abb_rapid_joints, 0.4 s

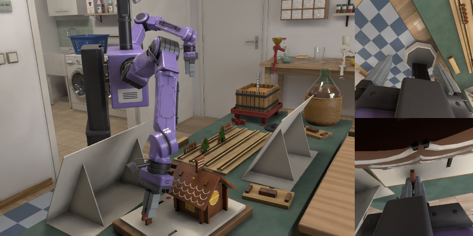R joints 149 55 -76 84 11 -32 -108, 55 -802 76, -29 -19 -94, 56 -83 0, 8. L joints 154 46 41 122 -28 -87 77, 423 165 310, 0 -1 -100, -1 -100 1, 94. Torso joints 704. Camera -14 -1664 625, 18 94 -29, 98 -20 -4
T_ROB_R: MoveAbsJ [148.9,54.8,-76.4,84.2,11.3,-31.8,-108.2], vmax, fine, tool0;
T_ROB_R: g_MoveTo 8.0;
T_ROB_L: MoveAbsJ [154.0,46.4,40.7,122.1,-27.6,-87.4,77.0], vmax, fine, tool0;
T_ROB_L: g_MoveTo 94.0;
Set_torso [703.7];

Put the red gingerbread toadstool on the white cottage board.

T_ROB_R: MoveAbsJ [149.3,55.3,-76.4,83.7,11.5,-32.2,-108.5], vmax, fine, tool0;
T_ROB_R: g_MoveTo 16.9;
T_ROB_L: MoveAbsJ [154.0,46.3,40.8,122.2,-27.6,-87.3,77.0], vmax, fine, tool0;
